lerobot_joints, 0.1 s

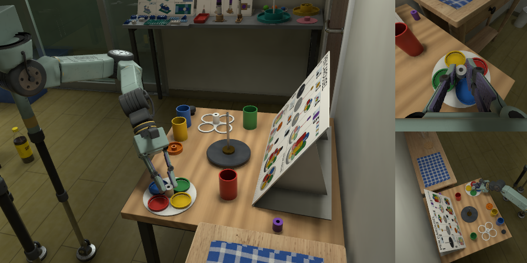R joints -58 75 97 132 120 49 -20, 661 -221 42, 38 -65 -66, -86 -51 0, 22. Torso joints 618. Camera 822 -896 662, -8 83 -56, 100 5 -7
{"j1.pos": -57.9, "j2.pos": 75.3, "j3.pos": 96.5, "j4.pos": 132.5, "j5.pos": 120.4, "j6.pos": 48.6, "j7.pos": -20.2, "grip.pos": 18, "t1.pos": 617.9}

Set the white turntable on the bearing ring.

{"j1.pos": -57.9, "j2.pos": 76.4, "j3.pos": 95.0, "j4.pos": 133.0, "j5.pos": 119.0, "j6.pos": 49.7, "j7.pos": -20.8, "grip.pos": 11, "t1.pos": 618.0}
